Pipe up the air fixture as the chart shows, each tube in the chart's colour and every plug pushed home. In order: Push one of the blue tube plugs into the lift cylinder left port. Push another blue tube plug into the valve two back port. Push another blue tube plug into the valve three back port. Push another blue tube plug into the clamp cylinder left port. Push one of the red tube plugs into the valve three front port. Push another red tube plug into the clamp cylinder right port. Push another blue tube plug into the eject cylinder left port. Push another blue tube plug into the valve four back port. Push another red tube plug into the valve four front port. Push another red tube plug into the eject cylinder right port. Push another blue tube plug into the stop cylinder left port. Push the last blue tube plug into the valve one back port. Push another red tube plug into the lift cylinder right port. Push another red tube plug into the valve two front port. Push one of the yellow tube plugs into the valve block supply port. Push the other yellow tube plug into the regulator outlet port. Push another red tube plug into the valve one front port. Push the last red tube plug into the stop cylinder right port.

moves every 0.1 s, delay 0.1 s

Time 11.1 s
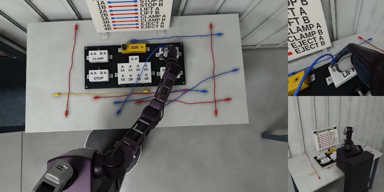C584 R526791352449574544569504573002t514529604i513550605m505538553r491536547l482535543e505762254

hold
R499499498
hold
hold
R498500498504500498500
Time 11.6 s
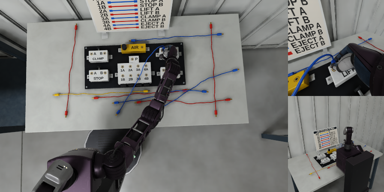C584 R526791351449574544569504572002t514529604i513550606m505538553r491536547l482535543e505762253

R498500497507500496500
R497501497509500495500
R498501498508500495500
R498502498t501524489i505475487
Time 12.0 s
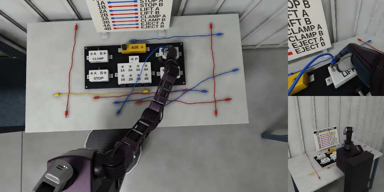C584 R526792351452572550569495572002t514529604i513550606m505538553r491536547l482535543e504767250

R498503499
R498504499501500500500
R499505499
R499504499
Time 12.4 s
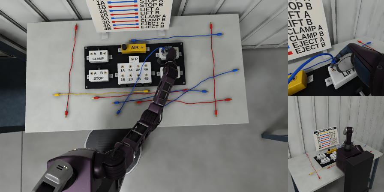C584 R526793351454571553569491572002t513529604i513549605m505538553r491536547l482535543e503768249

hold
R499503499
hold
hold
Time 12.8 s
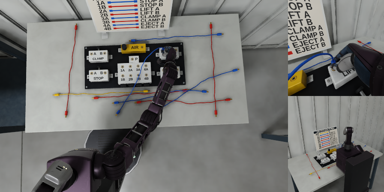C584 R526793351454571553569491572002t513529604i514549605m505538553r491536547l482535543e503768249

R499500499
R499497499
R499494500
R499493500
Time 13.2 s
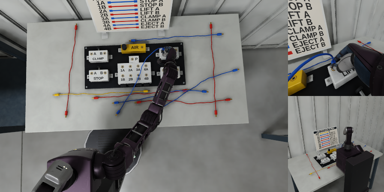C584 R526793351454571553569491572002t513529604i514549605m505538553r491536547l482535543e504768249

hold
R498497499
hold
hold
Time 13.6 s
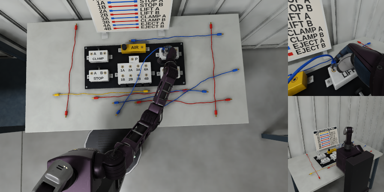C584 R526791351454571553569491572002t511529604i514549605m505538553r491536547l482535543e504768249

R499499499
R499499499499500501500
R499499500496500503500
R499500501494500506500
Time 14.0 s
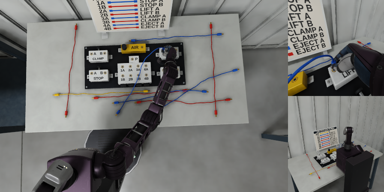C584 R526792351453571552569493572002t511529604i514549605m505538553r491536547l482535543e504767250

R499500501493500507500
R499500500495500506500
R500501499497500503500t505525489
R500503499
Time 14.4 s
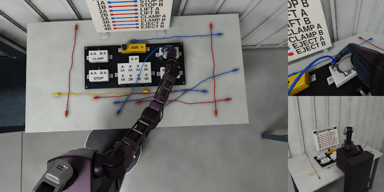C584 R525792351447571546569504572002t511529604i514549605m505538553r491536547l482535543e504764253

R499504499
R499504499
hold
hold
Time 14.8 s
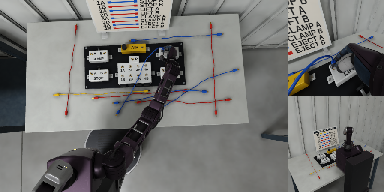C584 R526794351447571546569504572002t512529604i514549605m505538553r491536547l482535543e504763253

hold
R499502499
R499504499
R498506499
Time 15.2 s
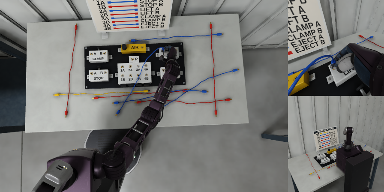C584 R526794351447571546569504572002t512529604i514549605m505538553r491536547l482535543e504764253

R498506500
R498506500
R498505500
R498505499
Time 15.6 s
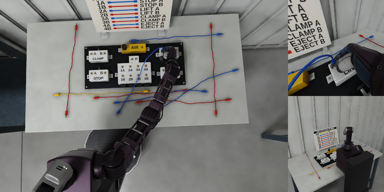C584 R526795351447571546569504572002t513529604i514549605m505538553r491536547l482535543e504763253

R498506499
R498508499
R498509499
R497510499
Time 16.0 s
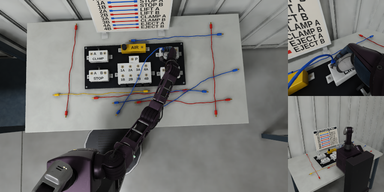C584 R526796351447571547569504572002t514529604i514549605m505538553r491536547l482535543e504764253

R497511499i504477489
R497513499
R496514499
R496514499
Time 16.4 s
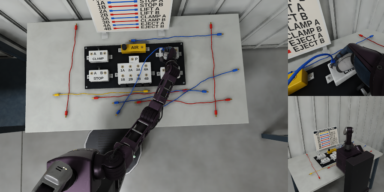C584 R526797351447571547569503572002t516529605i514549605m505538553r491536547l482535543e503764253

R496512499
hold
hold
hold
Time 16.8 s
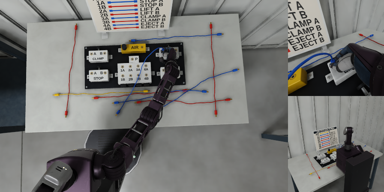C584 R526798351447570548569503572002t517529604i514549605m505538553r491536547l482535543e503764253

R497507499t498525489i504476488
R497503500
R498501500
R498500500t498519493i503481492
Rt500507498i501493498
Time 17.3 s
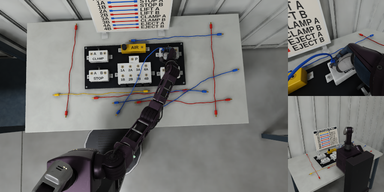C584 R526797351447571547569504572002t516529604i514549605m505538553r491536547l482535543e503764253

R498501500t501499500i501501500
Rt501497500i500503500
Rt501496500i500505500
Rt498493500i499508500m500499504r500500503l501498502
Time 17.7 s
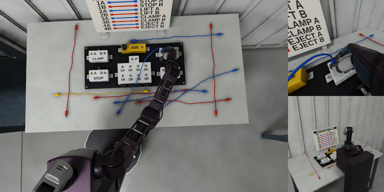C584 R526798351447571546569504572006t516526605i514552605m505538553r491536547l482535543e503764253

Rt497495500i499506500m500499503r500499503l501497503
Rt497498500i499503500m500499506r500498506l500499504
Rm500500505l500500503
Rm500500505r500500503l500500502
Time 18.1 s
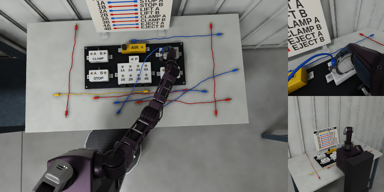C584 R526798351447571546569504572014t513521605i513558605m506536558r491534552l482533546e503764253

Rm500501503r500500502
Rm500500502l500500501
Rl501500501
Rr500500501l501500501
Rl500500501
Rl500500501
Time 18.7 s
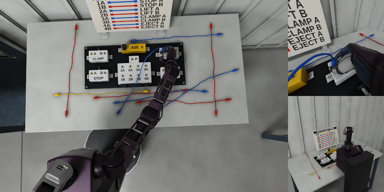C584 R526798351447571546569504572014t513521605i513558605m506536562r491534555l482533549e503764253

R501495497l500500501
R505488493
R509477490
R512466488
R509455486500497500500
